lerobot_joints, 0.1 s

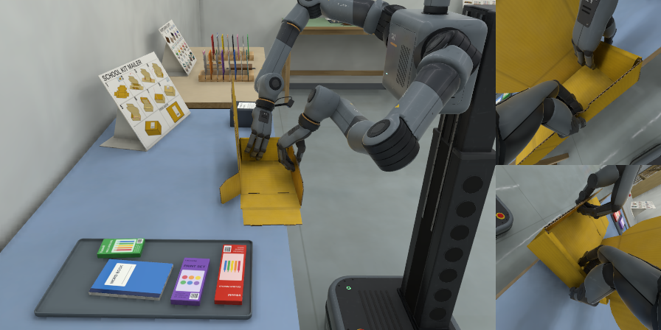R joints 97 53 -131 97 -42 10 100, 533 -93 889, 34 -19 -92, 0 98 -20, 37, tips 17 30 123, 27 86 125, 6 81 124, -15 73 121. L joints 42 51 -76 132 23 -84 88, 417 47 902, -17 -1 -98, -98 4 17, 0, tips 17 -38 123, 24 -53 124, 6 -53 124, -13 -50 121. Torso joints 714. Base. Camera 547 1212 1470, 1 -90 -44, -100 -1 0
{"right_j1.pos": 97.2, "right_j2.pos": 53.2, "right_j3.pos": -131.1, "right_j4.pos": 97.2, "right_j5.pos": -42.5, "right_j6.pos": 9.6, "right_j7.pos": 100.0, "right_grip.pos": 39, "right_thumb_x.pos": 16.7, "right_thumb_y.pos": 29.8, "right_thumb_z.pos": 123.4, "right_index_x.pos": 27.2, "right_index_y.pos": 86.4, "right_index_z.pos": 125.0, "right_middle_x.pos": 5.6, "right_middle_y.pos": 81.0, "right_middle_z.pos": 124.5, "right_ring_x.pos": -14.9, "right_ring_y.pos": 73.3, "right_ring_z.pos": 120.9, "left_j1.pos": 41.7, "left_j2.pos": 51.1, "left_j3.pos": -76.1, "left_j4.pos": 131.8, "left_j5.pos": 23.5, "left_j6.pos": -83.8, "left_j7.pos": 88.4, "left_grip.pos": 0, "left_thumb_x.pos": 16.9, "left_thumb_y.pos": -38.1, "left_thumb_z.pos": 122.7, "left_index_x.pos": 24.0, "left_index_y.pos": -53.0, "left_index_z.pos": 123.8, "left_middle_x.pos": 5.6, "left_middle_y.pos": -52.6, "left_middle_z.pos": 124.1, "left_ring_x.pos": -12.8, "left_ring_y.pos": -49.9, "left_ring_z.pos": 120.9, "t1.pos": 713.8, "forward.pos": 0.0, "left.pos": 0.0, "turn_left.pos": 0.0}

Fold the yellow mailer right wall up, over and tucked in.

{"right_j1.pos": 94.1, "right_j2.pos": 55.6, "right_j3.pos": -128.1, "right_j4.pos": 97.3, "right_j5.pos": -42.4, "right_j6.pos": 10.2, "right_j7.pos": 97.4, "right_grip.pos": 37, "right_thumb_x.pos": 16.8, "right_thumb_y.pos": 31.8, "right_thumb_z.pos": 123.4, "right_index_x.pos": 27.0, "right_index_y.pos": 86.2, "right_index_z.pos": 125.0, "right_middle_x.pos": 5.6, "right_middle_y.pos": 80.6, "right_middle_z.pos": 125.3, "right_ring_x.pos": -14.8, "right_ring_y.pos": 73.1, "right_ring_z.pos": 120.8, "left_j1.pos": 41.7, "left_j2.pos": 51.0, "left_j3.pos": -76.1, "left_j4.pos": 131.8, "left_j5.pos": 23.7, "left_j6.pos": -84.1, "left_j7.pos": 88.4, "left_grip.pos": 0, "left_thumb_x.pos": 19.6, "left_thumb_y.pos": -61.7, "left_thumb_z.pos": 111.8, "left_index_x.pos": 23.1, "left_index_y.pos": -39.5, "left_index_z.pos": 117.8, "left_middle_x.pos": 5.6, "left_middle_y.pos": -46.9, "left_middle_z.pos": 121.2, "left_ring_x.pos": -11.8, "left_ring_y.pos": -43.0, "left_ring_z.pos": 117.3, "t1.pos": 713.7, "forward.pos": -0.1, "left.pos": -0.1, "turn_left.pos": 0.0}
